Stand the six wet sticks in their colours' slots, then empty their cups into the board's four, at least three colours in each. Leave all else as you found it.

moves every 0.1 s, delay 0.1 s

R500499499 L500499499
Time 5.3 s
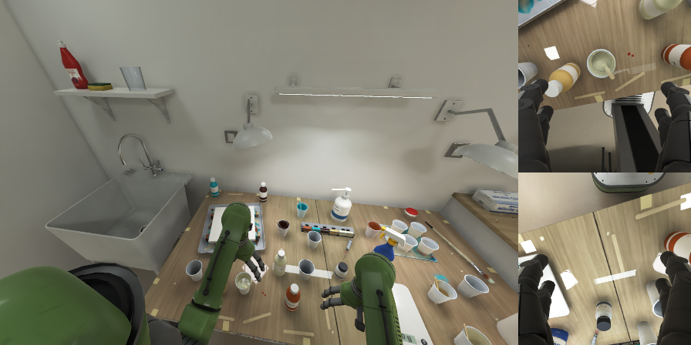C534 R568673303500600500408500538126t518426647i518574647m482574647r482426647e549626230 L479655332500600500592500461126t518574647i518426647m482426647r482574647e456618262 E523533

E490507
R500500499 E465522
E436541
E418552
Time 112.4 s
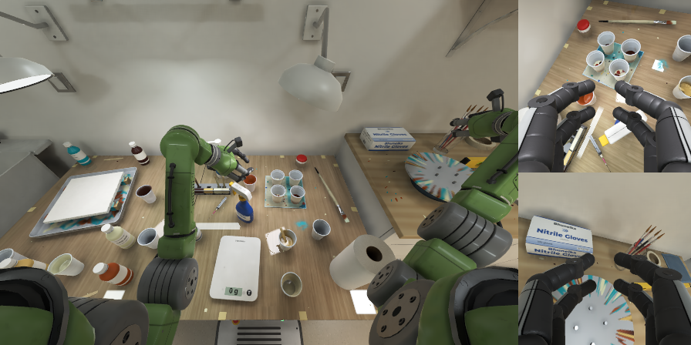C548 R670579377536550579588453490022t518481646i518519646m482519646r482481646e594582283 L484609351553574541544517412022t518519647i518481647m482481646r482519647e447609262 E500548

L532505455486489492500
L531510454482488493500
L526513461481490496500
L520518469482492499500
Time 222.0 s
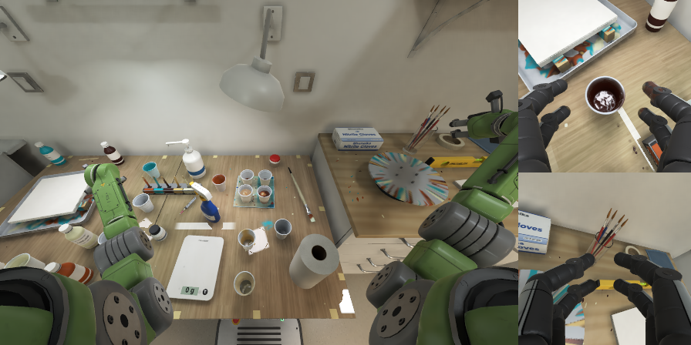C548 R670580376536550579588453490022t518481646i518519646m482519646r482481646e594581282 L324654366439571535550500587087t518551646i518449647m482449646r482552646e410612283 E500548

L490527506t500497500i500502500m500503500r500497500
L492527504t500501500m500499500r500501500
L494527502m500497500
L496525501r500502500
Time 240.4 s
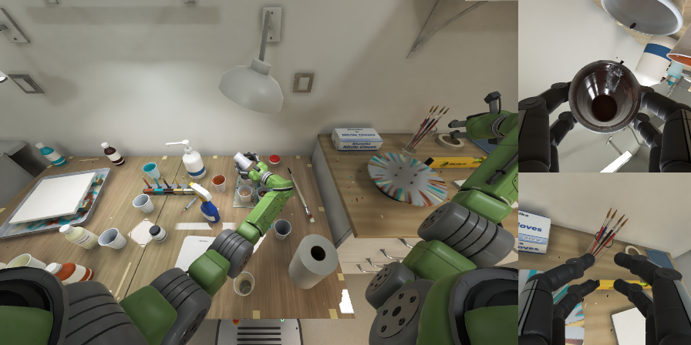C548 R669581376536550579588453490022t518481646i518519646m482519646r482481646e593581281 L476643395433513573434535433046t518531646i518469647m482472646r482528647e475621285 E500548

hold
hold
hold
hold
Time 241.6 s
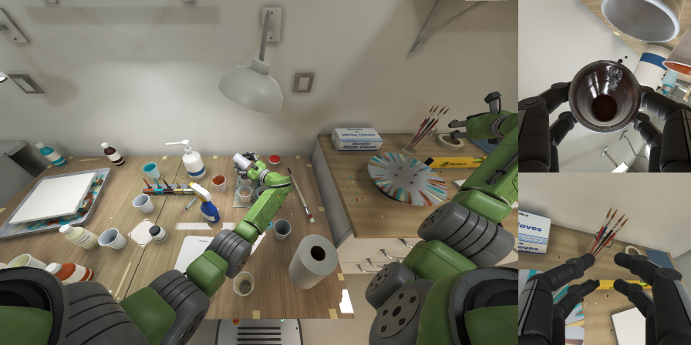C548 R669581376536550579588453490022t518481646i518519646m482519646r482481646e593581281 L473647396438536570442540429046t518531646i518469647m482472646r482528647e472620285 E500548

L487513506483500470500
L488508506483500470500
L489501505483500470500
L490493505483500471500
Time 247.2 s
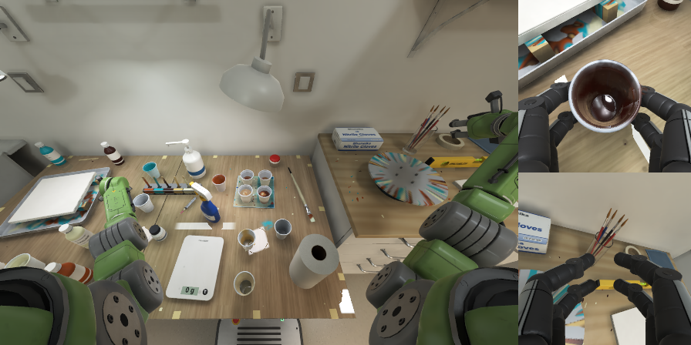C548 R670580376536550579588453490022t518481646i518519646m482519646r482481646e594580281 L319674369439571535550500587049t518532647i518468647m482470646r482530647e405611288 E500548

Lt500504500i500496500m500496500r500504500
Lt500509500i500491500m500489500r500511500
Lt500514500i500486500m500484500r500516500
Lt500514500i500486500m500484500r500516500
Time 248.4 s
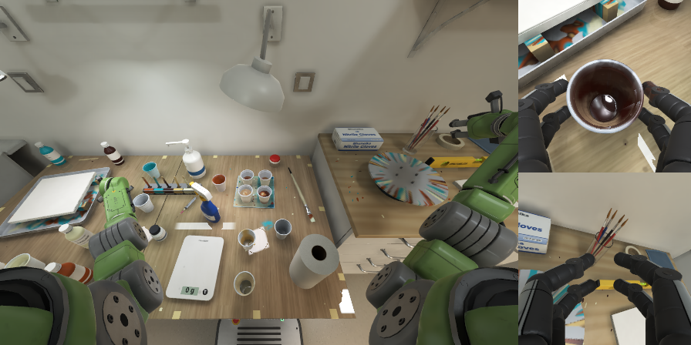C548 R670580376536550579588453490022t518481646i518519646m482519646r482481646e594580281 L319674369439571536550500587084t518550647i518450647m482451647r482550647e405611288 E500548

hold
hold
hold
L500486499t500502500i500498500m500497500r500502500
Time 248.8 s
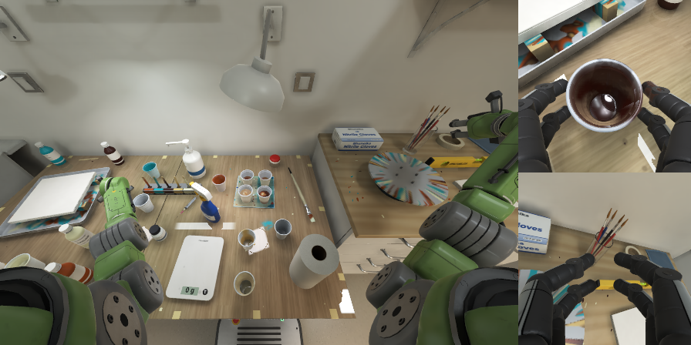C548 R670580376536550579588453490022t518481646i518519646m482519646r482481646e594580281 L320674369439571536550500587084t518550647i518450647m482451647r482550647e405611288 E500548

L499472498
L498459495500499500500r500502500
L495451491m500499500
L489448479
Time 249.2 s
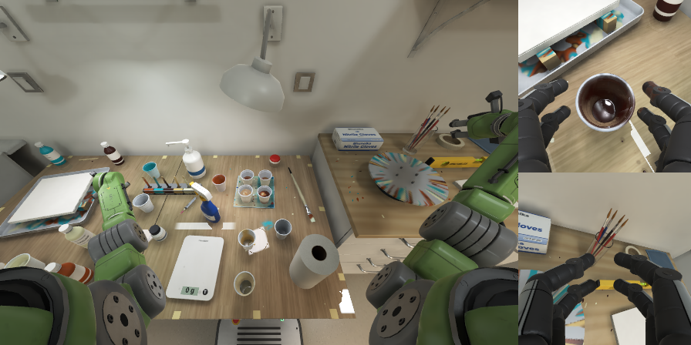C548 R670580376536550579588453490022t518481646i518519646m482519646r482481646e594580281 L319658367439571535549500587087t518552647i518449647m482448647r482551647e407608285 E500548

L483451467
L479459461
L479467460
L481478463
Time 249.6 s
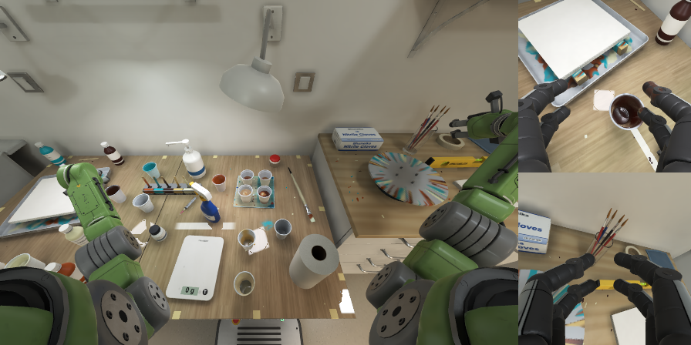C548 R670580376536550579588453490022t518481646i518519646m482519646r482481646e594580282 L311640352439571535549499587087t518552647i518449647m482448647r482552647e405606277 E500548

L484486466
L484491466499500500500
L484493464
L486495467
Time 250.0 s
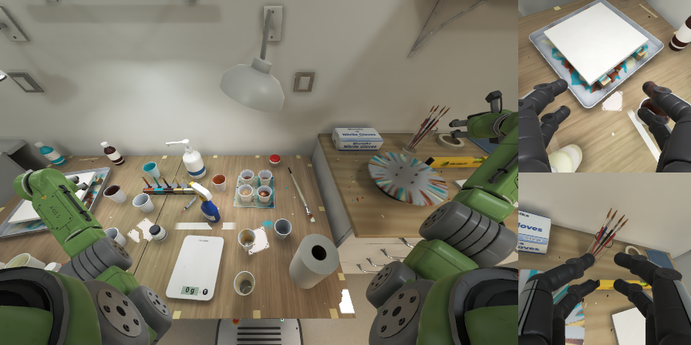C548 R670580377536550579588453490022t518481646i518519646m482519646r482481646e594580281 L305636339439571535550500587087t518552647i518449647m482448647r482552647e403606270 E500548

L488497470
L486500463
L483500454
L482503450
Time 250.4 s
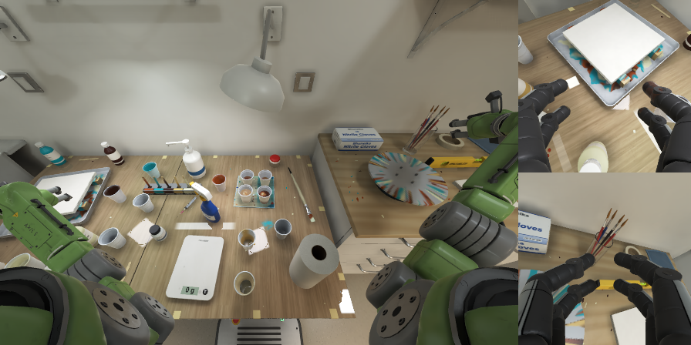C548 R670580377536550579588453490022t518481646i518519646m482519646r482481646e594580282 L299635324439571535550500587087t518552647i518449647m482448647r482552647e402608263 E500548

L483506452
L487507462
L491507470
L491513469
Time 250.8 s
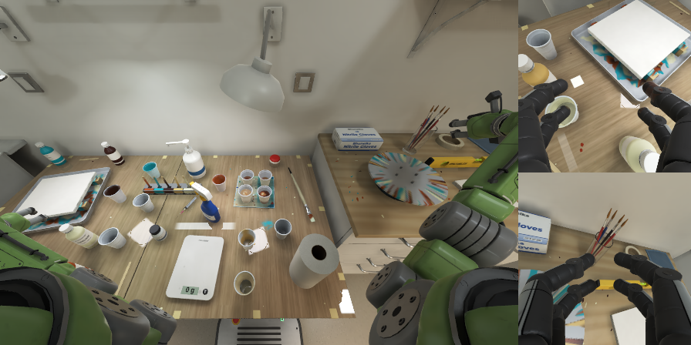C548 R670580377536550579588453490022t518481646i518519646m482519646r482481646e594580282 L293637306439571535550500587087t518552647i518449647m482448647r482552647e401609256 E500548

L489520464
L489526462
L491528465
L494522474
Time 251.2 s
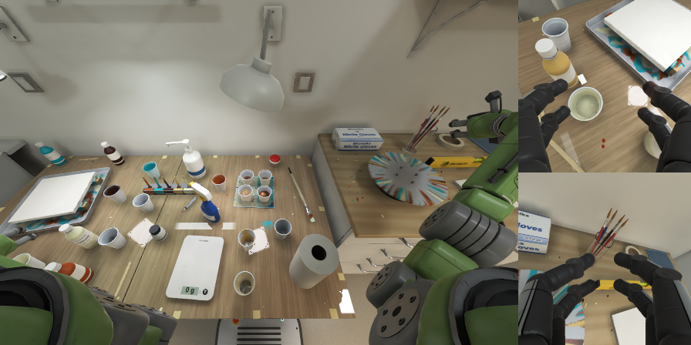C548 R670580377536550579588453490022t518481646i518519646m482519646r482481646e594580282 L288647291439571535550500587087t518552647i518449647m482448647r482552647e400613250 E500548

L496514484
L499507493
hold
L500500499
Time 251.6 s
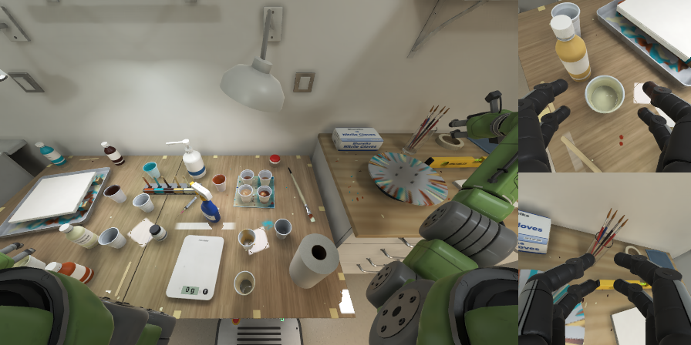C548 R670580377536550579588453490022t518481646i518519646m482519646r482481646e594580282 L287652286439571535550500587087t518552647i518449647m482448647r482552647e400614249 E500548

hold
L499501499t500497500i500502500m500502500r500498500
L494510502t500496500i500504500m500505500r500495500
L490520505t500498500i500501500m500502500r500499500
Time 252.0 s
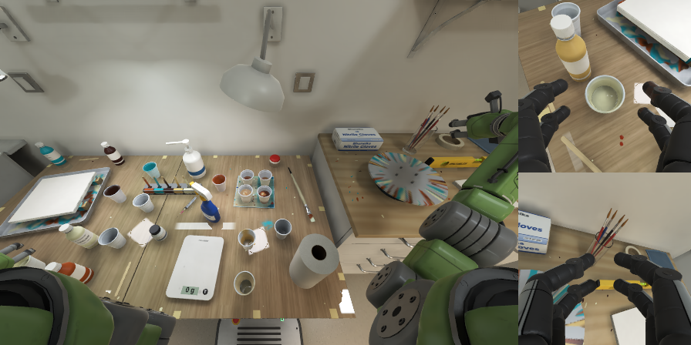C548 R670580377536550579588453490022t518481646i518519646m482519646r482481646e594580282 L286654286439571535549500587084t518550647i518450647m482450647r482550647e399614249 E500548

L489526506t500497500i500503500m500504500r500496500
L491528505t500501500i500499500m500499500r500501500
L494528503
L497526502t500501500
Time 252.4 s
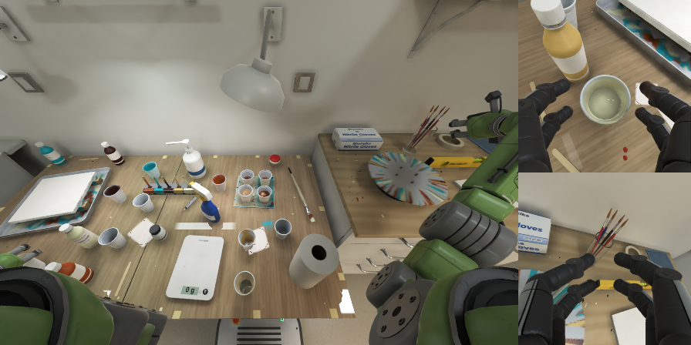C548 R670580377536550579588453490022t518481646i518519646m482519646r482481646e594580282 L282666288439571535550500587082t518549647i518451647m482451647r482549647e395615250 E500548

L498521501
L498516500
L499509500
hold
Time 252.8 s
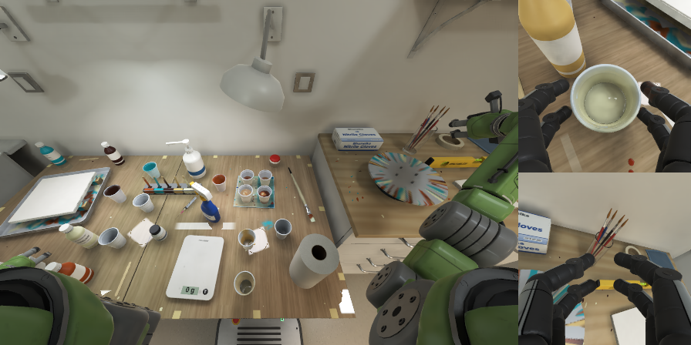C548 R670580377536550579588453490022t518481646i518519646m482519646r482481646e594580282 L281673289439571535550500587083t518549647i518450647m482450647r482549647e394616251 E500548

L501499499501500500500
hold
hold
Lt500497500i500502500m500503500r500498500
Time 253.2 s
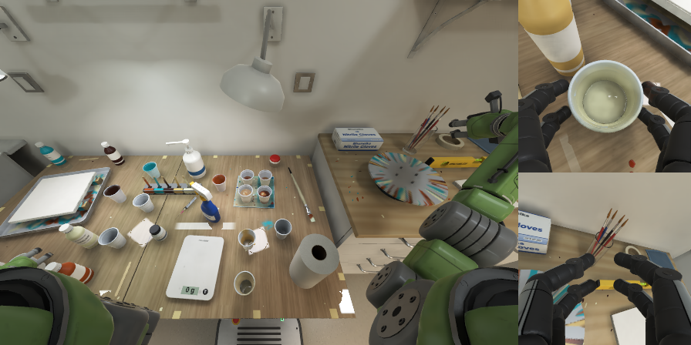C548 R670580377536550579588453490022t518481646i518519646m482519646r482481646e594580282 L281673289439571535550500587083t518549647i518450647m482450647r482549647e394617251 E500548

Lt500491500i500507500m500508500r500492500
Lt500488500i500511500m500512500r500488500
Li500511500m500512500r500488500
Lt500493500i500511500m500512500r500488500
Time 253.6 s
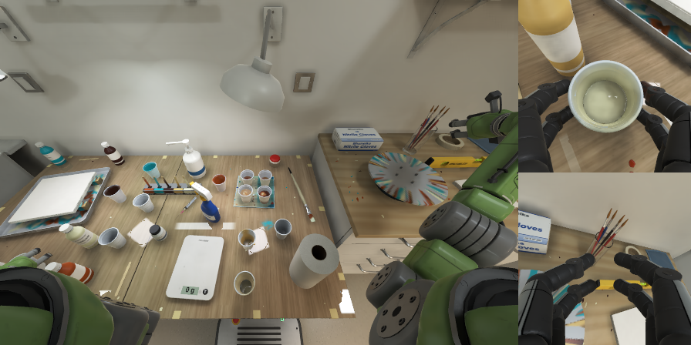C548 R670580377536550579588453490022t518481646i518519646m482519646r482481646e594580282 L281673289439571535550500587066t518540647i518458647m482459647r482541647e394617251 E500548

Lt500491500i500512500m500512500r500488500
Lt500488500i500512500m500512500r500488500
Lt500488500i500512500m500506500r500495500
L500500499t500498499i500504499m500502499r500498499
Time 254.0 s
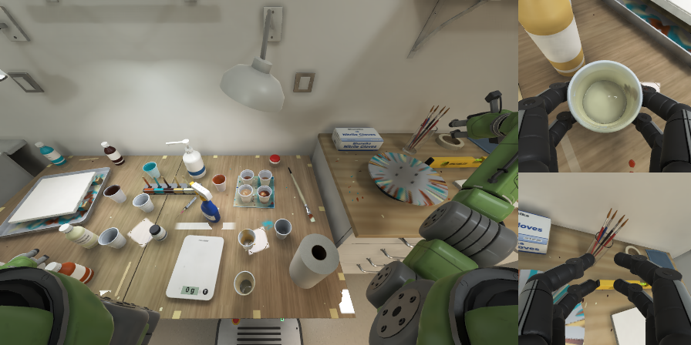C548 R670580377536550579588453490022t518481646i518519646m482519646r482481646e594580282 L281673289439571535550500587048t519531648i518467648m482470647r482529647e394617251 E500548

Lt500496498i500510497m500508498r500493498
hold
Li500508498
Lm500506499
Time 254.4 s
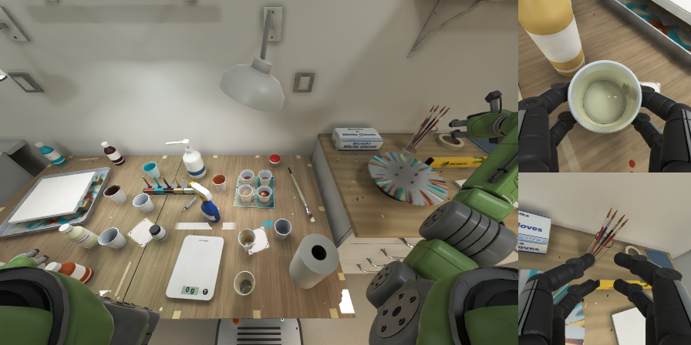C548 R670580377536550579588453490022t518481646i518519646m482519646r482481646e594580282 L281673289439571535550500587047t519532646i518469647m482471646r482529647e394617251 E500548

hold
hold
L500484500
L502468501
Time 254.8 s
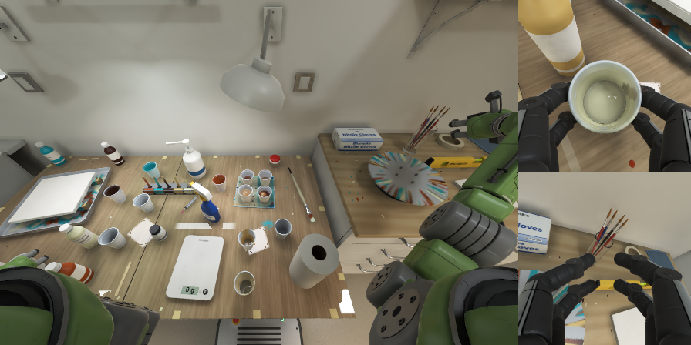C548 R670580377536550579588453490022t518481646i518519646m482519646r482481646e594580282 L281671289439571535549500587047t519532646i518469647m482471646r482529647e394616251 E500548

L508454504500503501500
L518449508499507500500
L529447514500511500500
L538449519500514500500
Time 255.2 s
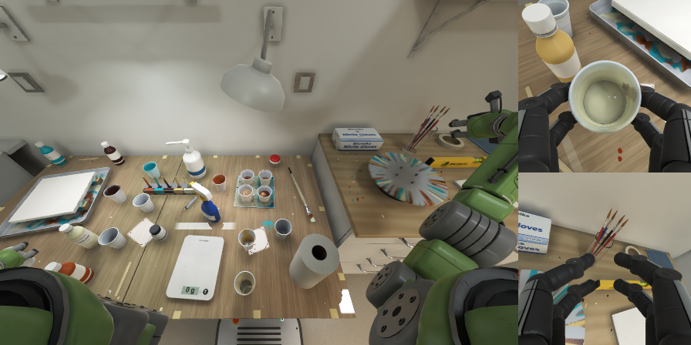C548 R670580377536550579588453490022t518481646i518519646m482519646r482481646e594580282 L288651293442571540557501582047t519531646i518469647m482471646r482529647e400613250 E500548

L542452521500516500500
L543452522501517500500
L544455522501518500500
L546457523500518499500
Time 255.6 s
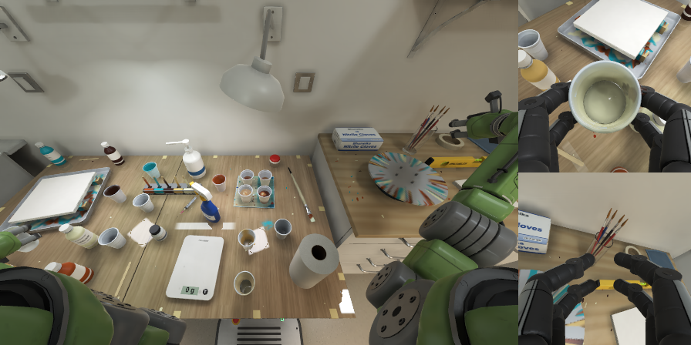C548 R670580377536550579588453490022t518481646i518519646m482519646r482481646e594580282 L307631303452570553575501566047t519531646i518469647m482471646r482529647e408610250 E500548

L549462525500519499500
L551467527500521500500
L552474527501521500500
L553479527501521500500
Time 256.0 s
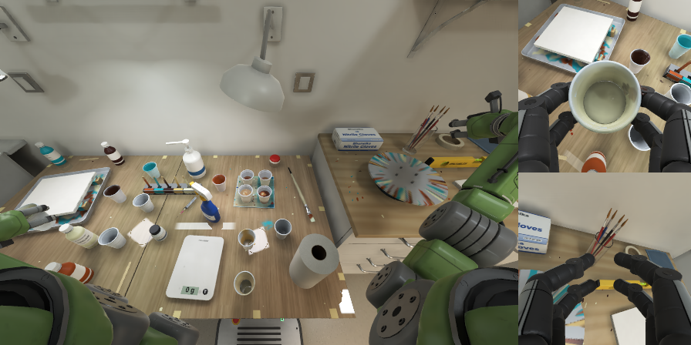C548 R670580377536550579588453490022t518481646i518519646m482519646r482481646e594580282 L326618313466570563589502546047t519531646i518469647m482471646r482529647e414606251 E500548

L555483528500522500500
L556485530500523501500
L556489530501522501500
L553492528501521500500
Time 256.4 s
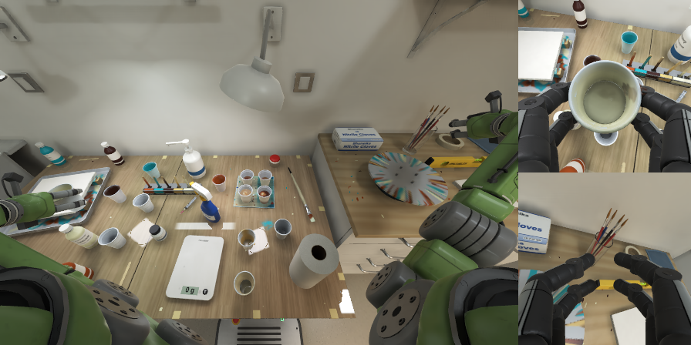C548 R670580377536550579588453490022t518481646i518519646m482519646r482481646e594580282 L353610327488569571599504513047t519531646i518469647m482471646r482529647e421604252 E500548

L544495523500518500500
L535497518500515500500
L529498515500512500500
L527499514501511500500
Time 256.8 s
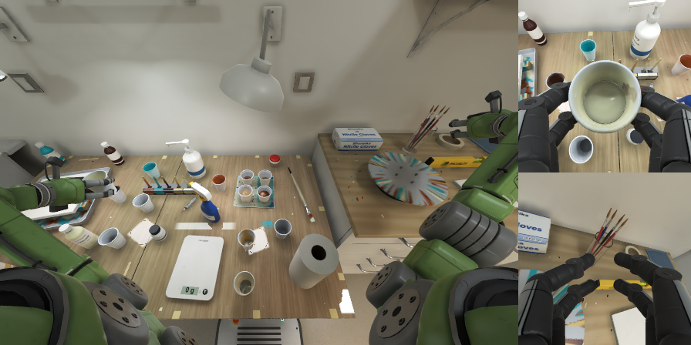C548 R670580377536550579588453490022t518481646i518519646m482519646r482481646e594580282 L369609335502570572600505493047t519531646i518469647m482471646r482529647e423604254 E500548

L535499518501514501500
L545499524500518502500
L553499528500521502500
L557499530500522502500
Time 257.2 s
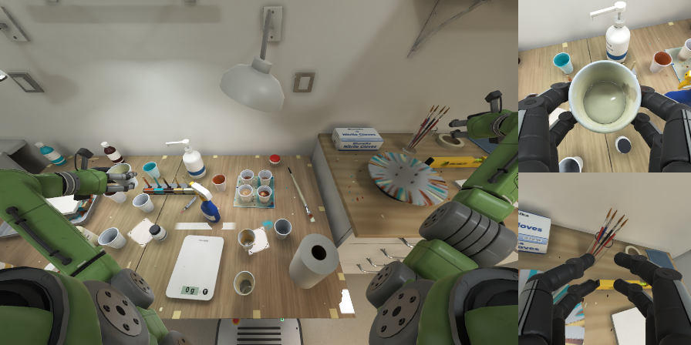C548 R670580377536550579588453490022t518481646i518519646m482519646r482481646e594580282 L386609345516570570595507471047t519531646i518469647m482471646r482529647e426604258 E500548

L558501531499522503500
L558502531499522503500
L558503531500523503500
L557505530500522503500
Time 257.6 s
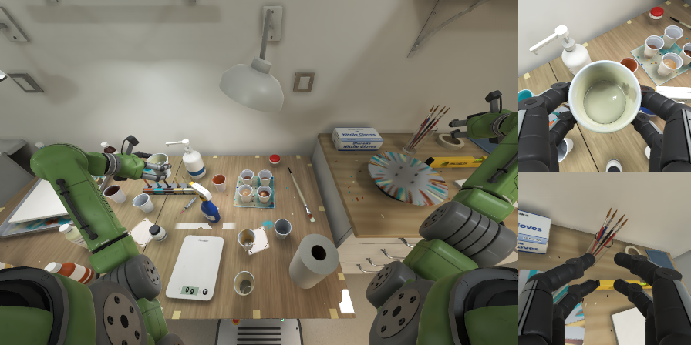C548 R670580377536550579588453490022t518481646i518519646m482519646r482481646e594580282 L412610358534572560580511442046t519531646i518469647m482471646r482529647e428602266 E500548

L553507528500520503500
L548508526499519502500
L539506521499515502500
L531506516500512502500
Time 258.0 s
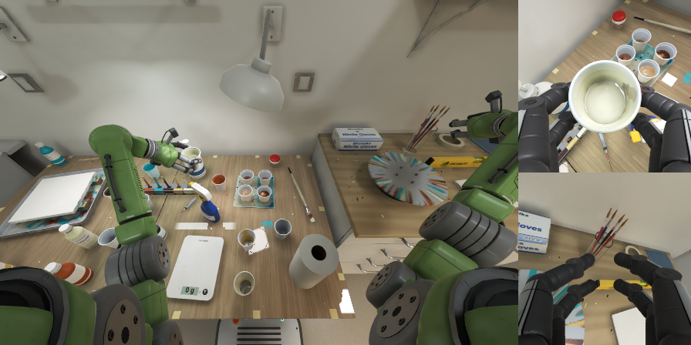C548 R670580376536550579588453490022t518481646i518519646m482519646r482481646e594580281 L436613371547575546557513419046t519531646i518469647m482471646r482529647e431600277 E500548

L531508516500512502500
L536511520500514503500
L544517524499516504500
L549522527499518504500
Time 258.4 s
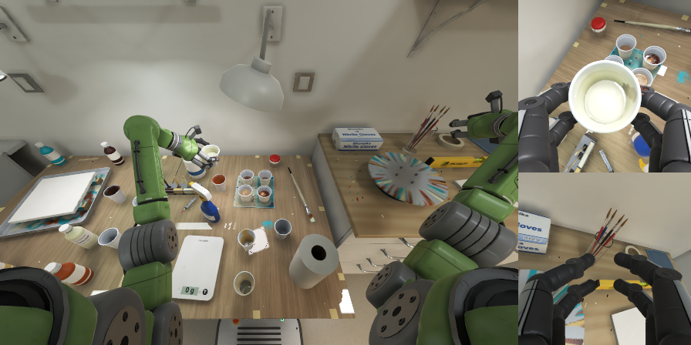C548 R670580376536550579588453490022t518481646i518519646m482519646r482481646e594580282 L450618378552577536541514410046t519531646i518469647m482471646r482529647e435598288 E500548

L550526527499518504500
L547528526499517504500
L543528523499516504500
L539527520499514504500
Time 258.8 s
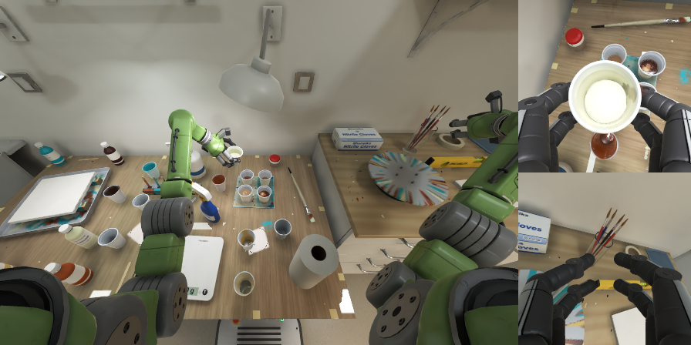C548 R670580376536550579588453490022t518481646i518519646m482519646r482481646e593580281 L474631390554582517512513402046t519531646i518469647m482471646r482529647e442593303 E500548

L534525518500512504500
L529522516501510504500
L525521514503509509500
L520520511506508514500
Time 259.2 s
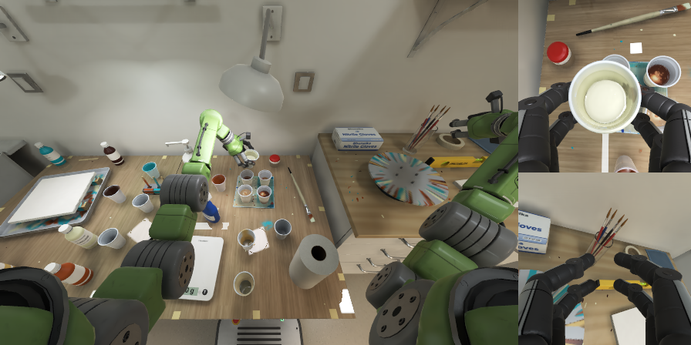C548 R670580376536550579588453490022t518481646i518519646m482519646r482481646e593580281 L486641397551585508496512401046t519531646i518469647m482471646r482529647e451587315 E500548

L512514506508504515500
L503508502508501514500
L498503499506500509500
hold
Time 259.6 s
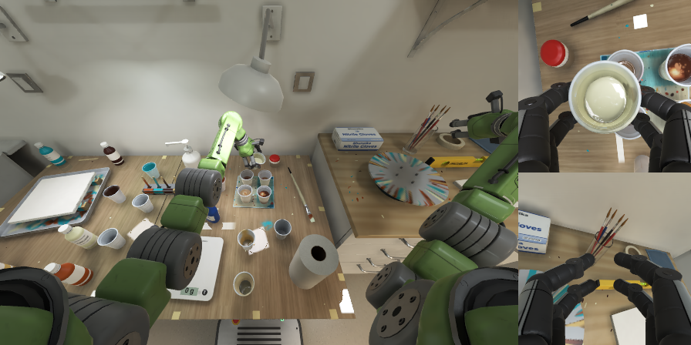C548 R669580376536550579588453490022t518481646i518519646m482519646r482481646e593580281 L490647400533593515486520403046t519531646i518469647m482471646r482529647e457589314 E500548

hold
hold
hold
hold
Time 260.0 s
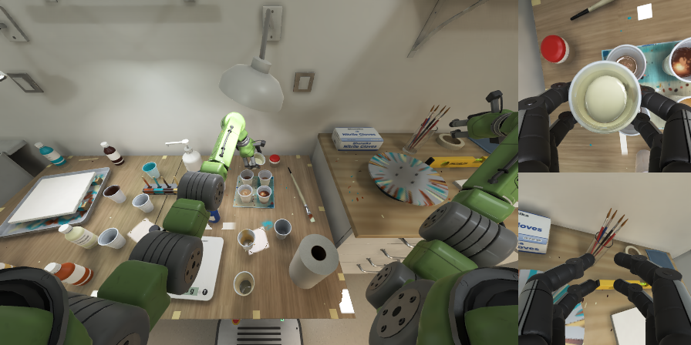C548 R669580376536550579588453490022t518481646i518519646m482519646r482481646e593580281 L490647400532593516486521403046t519531646i518469647m482471646r482529647e457590313 E500548

hold
L498498497
hold
hold
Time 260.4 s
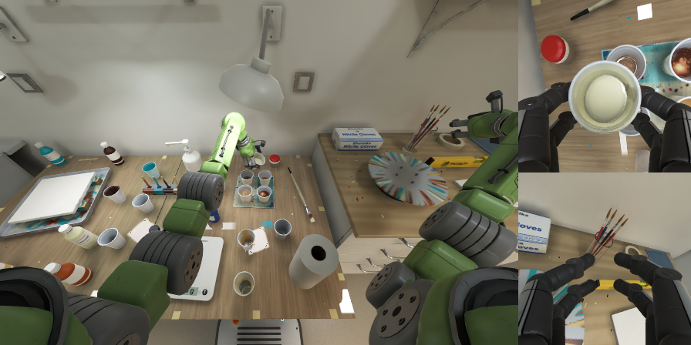C548 R669580376536550579588453490022t518481646i518519646m482519646r482481646e593580281 L490647400532593516487521403046t519531646i518469647m482471646r482529647e457590313 E500548

hold
hold
hold
hold
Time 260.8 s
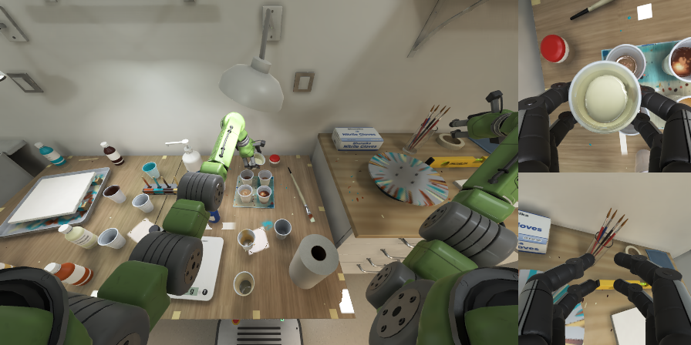C548 R670580376536550579588453490022t518481646i518519646m482519646r482481646e593580281 L490647400532593515487521403046t519531646i518469647m482471646r482529647e457590313 E500548

hold
hold
hold
hold
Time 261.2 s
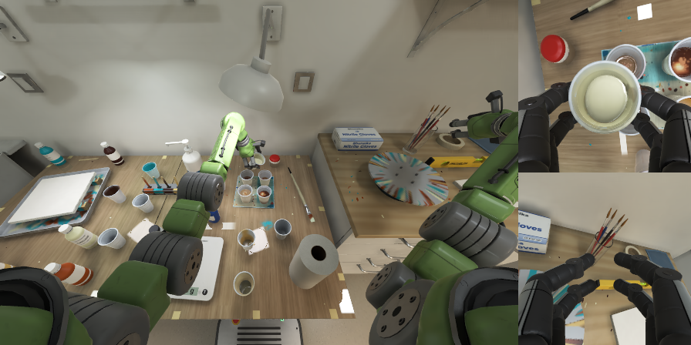C548 R670580376536550579588453490022t518481646i518519646m482519646r482481646e593580281 L490647400532593516487521403046t519531646i518469647m482471646r482529647e457590313 E500548

hold
L499498498504499506500
L500498497509499513500
L501499496510500517500
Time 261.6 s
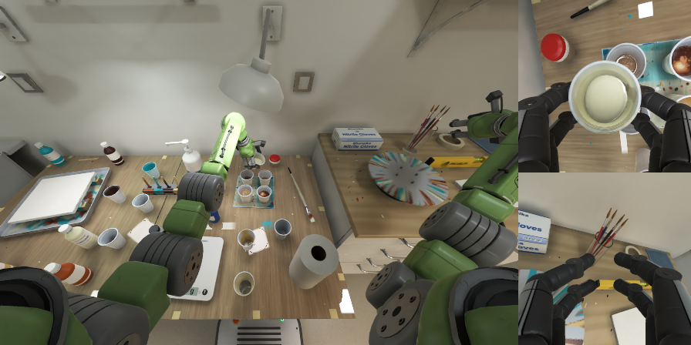C548 R670580376536550579588453490022t518481646i518519646m482519646r482481646e593580281 L490647400526594519486524404046t519531646i518469647m482471646r482529647e459593310 E500548

L502501496510500517500
L502502497510500517500
L502503497510500517500
L502503497510500517500
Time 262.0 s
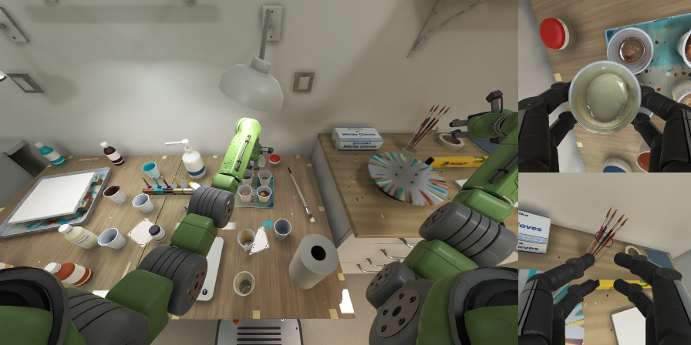C548 R669580376536550579588453490022t518481646i518519646m482519646r482481646e593580281 L490648399502594533478533408046t519531646i518469647m482471646r482529647e466599304 E500548

L503504496510500517500
L504505496510500517500
L505505496510500517500
L504505496508500514500
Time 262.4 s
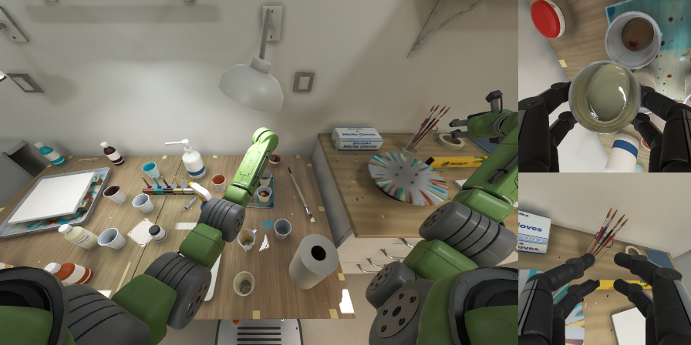C548 R669580376536550579588453490022t518481646i518519646m482519646r482481646e593580281 L491650399479586547469539414046t519531646i518469647m482471646r482529647e473605299 E500548

L502504497506500510500
L500501498503500505500
L499499498501500502500
hold
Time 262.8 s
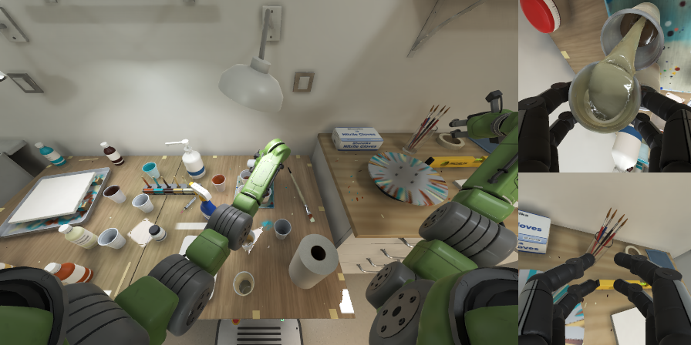C548 R669580376536550579588453490022t518481646i518519646m482519646r482481646e593580281 L492651398469579552464541416046t519531646i518469647m482471646r482529647e475607297 E500548

hold
hold
hold
L498498500498500496500
